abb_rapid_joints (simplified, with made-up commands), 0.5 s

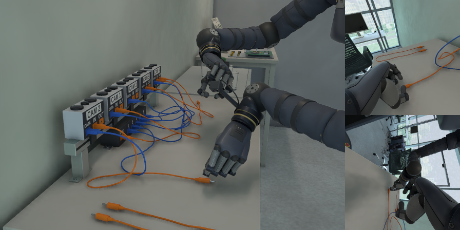R joints 47 27 -68 95 104 -58 -116, 429 64 154, 28 61 -74, -84 53 12, 12, tips 17 28 106, 17 66 107, 7 44 74, -10 40 66, -21 39 59. L joints -3 23 -39 111 -32 -104 137, 397 252 28, 46 7 -88, 4 -100 -5, 8, tips 18 -30 106, 18 -64 108, 7 -44 75, -10 -40 66, -21 -39 60. Torso joints 816. Base. Camera 276 953 397, 26 -91 -31, -96 -28 1
T_ROB_R: MoveAbsJ [47.1,27.3,-67.9,94.6,103.8,-58.1,-115.5], v10, fine, tool0;
T_ROB_R: g_MoveTo 12.3;
T_ROB_R: Set_thumb [17.1,27.9,106.1];
T_ROB_R: Set_index [17.5,66.4,107.4];
T_ROB_R: Set_middle [6.5,43.9,74.0];
T_ROB_R: Set_ring [-9.7,40.2,65.8];
T_ROB_R: Set_little [-21.3,39.3,59.4];
T_ROB_L: MoveAbsJ [-3.4,23.3,-39.2,111.5,-31.5,-103.8,136.9], v10, fine, tool0;
T_ROB_L: g_MoveTo 8.4;
T_ROB_L: Set_thumb [17.6,-30.4,106.5];
T_ROB_L: Set_index [17.9,-63.7,107.9];
T_ROB_L: Set_middle [6.6,-43.7,74.5];
T_ROB_L: Set_ring [-9.7,-40.1,65.7];
T_ROB_L: Set_little [-21.5,-39.0,59.8];
Set_torso [815.9];
Set_base [0.0,0.0,0.0];

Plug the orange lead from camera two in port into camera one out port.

T_ROB_R: MoveAbsJ [46.9,27.4,-67.7,94.5,104.0,-58.0,-116.2], v10, fine, tool0;
T_ROB_R: g_MoveTo 12.5;
T_ROB_R: Set_thumb [17.1,28.0,106.1];
T_ROB_R: Set_index [17.5,66.5,107.4];
T_ROB_R: Set_middle [5.8,43.9,73.3];
T_ROB_R: Set_ring [-9.8,40.7,65.1];
T_ROB_R: Set_little [-21.1,39.3,59.5];
T_ROB_L: MoveAbsJ [-3.8,22.8,-39.2,109.0,-31.8,-101.7,138.1], v30, fine, tool0;
T_ROB_L: g_MoveTo 8.5;
T_ROB_L: Set_thumb [17.6,-30.3,105.9];
T_ROB_L: Set_index [17.8,-63.3,107.7];
T_ROB_L: Set_middle [6.6,-43.8,74.7];
T_ROB_L: Set_ring [-9.8,-39.8,65.7];
T_ROB_L: Set_little [-21.0,-39.2,59.3];
